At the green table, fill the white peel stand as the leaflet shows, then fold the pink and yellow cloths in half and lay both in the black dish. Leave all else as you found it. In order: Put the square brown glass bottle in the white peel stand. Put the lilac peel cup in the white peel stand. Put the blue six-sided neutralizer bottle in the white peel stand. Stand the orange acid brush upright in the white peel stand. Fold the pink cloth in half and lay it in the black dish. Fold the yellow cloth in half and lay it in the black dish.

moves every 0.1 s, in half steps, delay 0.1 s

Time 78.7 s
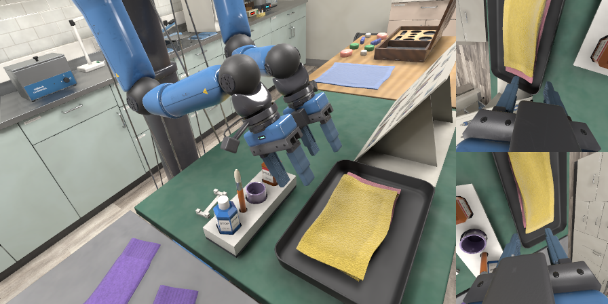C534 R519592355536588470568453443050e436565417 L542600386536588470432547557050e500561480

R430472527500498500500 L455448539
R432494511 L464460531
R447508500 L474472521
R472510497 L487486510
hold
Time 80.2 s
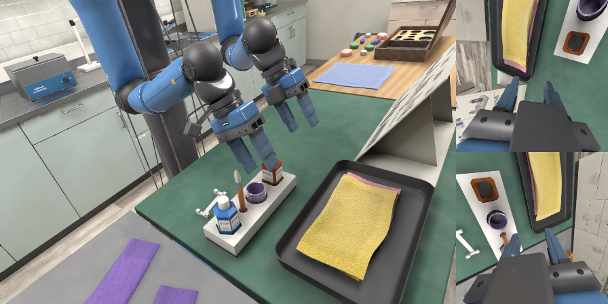C534 R504590358536588470568453444050e426566424 L534590393536588470432547557050e497563485

hold
hold
hold
hold
hold
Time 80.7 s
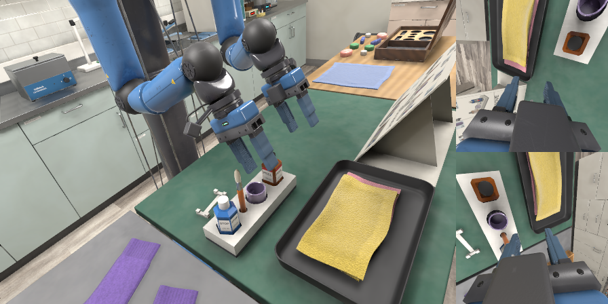C534 R504590358536588470568453444050e426566424 L534590393536588470432547557050e497563485

hold
hold
hold
hold
hold
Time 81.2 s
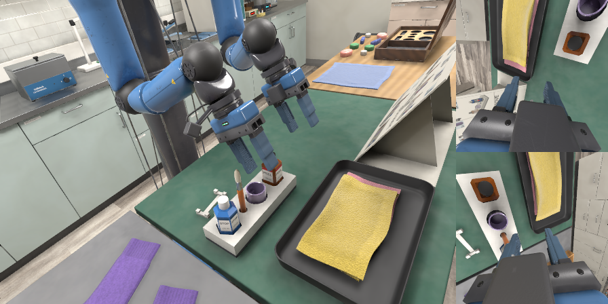C534 R504590358536588470568453444050e426566424 L534590393536588470432547557050e497563485

done
